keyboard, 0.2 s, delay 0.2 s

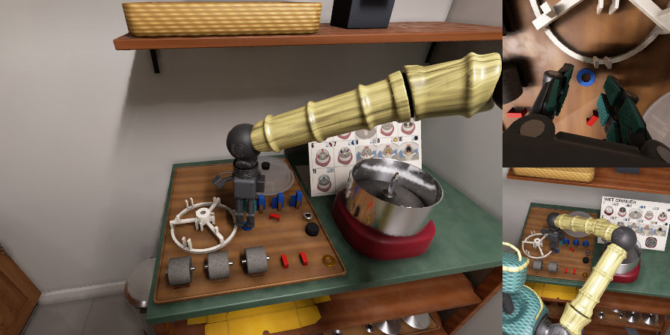R -13 506 511, 0 100 0, 11 0 99, 48. Base. Head 8 34. Camera 566, 0 56 83, 100 0 0

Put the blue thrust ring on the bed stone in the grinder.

> d1 f12
